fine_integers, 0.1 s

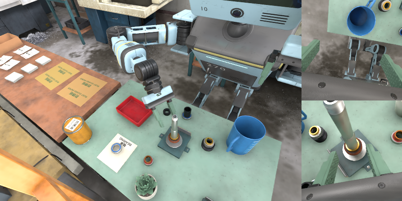R 531 -77 114, 30 65 -70, 90 -43 0, 51. L 384 199 306, 0 0 -100, 0 -100 0, 110. Base. Camera 823 114 625, -49 -45 -74, -59 80 -9
53061,-7719,11367,-21658,-13720,-9109,5050,38357,19939,30600,31413,20,3,11000,0,0,0

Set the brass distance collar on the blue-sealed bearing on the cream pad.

53656,-6208,8570,-22019,-13321,-9345,5050,38356,19946,30610,31411,17,1,11000,-4,2,1
